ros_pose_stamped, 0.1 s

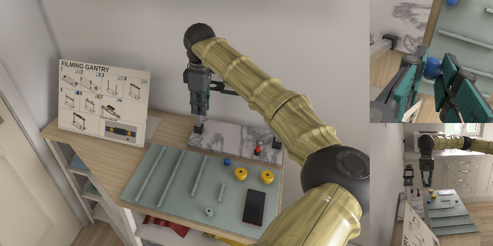R 816 85 231, -1 0 -100, -97 -26 1, 20. Camera 232 -277 765, 61 44 -66, 56 -83 -5
pose: {position: {x: 0.8164, y: 0.0848, z: 0.2311}, orientation: {x: 0.794, y: -0.608, z: -0.001, w: 0.003}}
gripper: {position: 0.0202}

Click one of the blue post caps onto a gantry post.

pose: {position: {x: 0.8335, y: 0.1083, z: 0.2719}, orientation: {x: 0.794, y: -0.607, z: 0.002, w: 0.001}}
gripper: {position: 0.0000}
